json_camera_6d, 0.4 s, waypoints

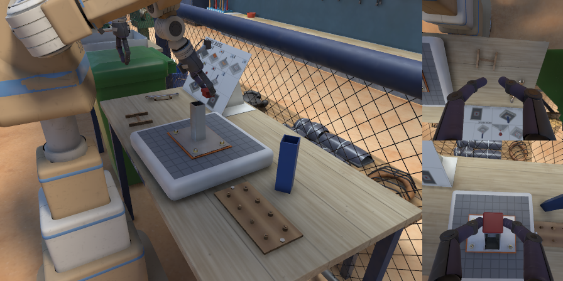R -11 -164 1008, 44 63 64, 50 43 -76, 30, tips 0 -23 145, 0 24 146. L -348 -324 1253, 1 87 50, -56 -41 72, 20, tips 0 19 146, 0 -18 146. Base. Camera 599, -1 -87 -50
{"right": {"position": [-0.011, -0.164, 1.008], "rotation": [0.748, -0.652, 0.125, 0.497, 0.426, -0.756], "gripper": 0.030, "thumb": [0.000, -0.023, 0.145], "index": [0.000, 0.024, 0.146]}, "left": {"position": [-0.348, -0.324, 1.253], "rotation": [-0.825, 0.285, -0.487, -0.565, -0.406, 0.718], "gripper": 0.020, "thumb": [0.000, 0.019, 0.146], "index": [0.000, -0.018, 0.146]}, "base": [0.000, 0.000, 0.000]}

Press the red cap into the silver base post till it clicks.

{"right": {"position": [-0.044, -0.148, 0.993], "rotation": [0.744, -0.656, 0.126, 0.505, 0.429, -0.749], "gripper": 0.016, "thumb": [0.000, 0.005, 0.133], "index": [0.000, -0.016, 0.125]}, "left": {"position": [-0.348, -0.324, 1.252], "rotation": [-0.825, 0.286, -0.487, -0.565, -0.406, 0.718], "gripper": 0.020, "thumb": [0.000, 0.018, 0.146], "index": [0.000, -0.018, 0.146]}, "base": [0.000, 0.000, 0.000]}
